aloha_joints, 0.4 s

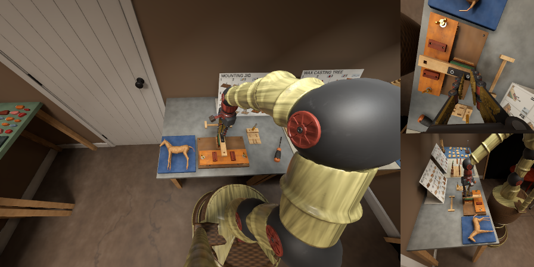R joints -8 -6 31 109 0 46 75, 462 59 134, 0 0 -100, 92 39 0, 16. Torso joints 179. Base. Head 0 58. Camera 44 192 805, 52 0 -85, 0 -100 0
[-0.132, -0.111, 0.538, 1.907, 0.002, 0.807, 1.304, 0.12, 0.179, 0.000, 0.000, 0.000, -0.003, 1.020]

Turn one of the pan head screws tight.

[-0.134, -0.109, 0.538, 1.905, -0.006, 0.805, 0.405, 0.12, 0.179, 0.000, 0.000, 0.000, -0.003, 1.020]
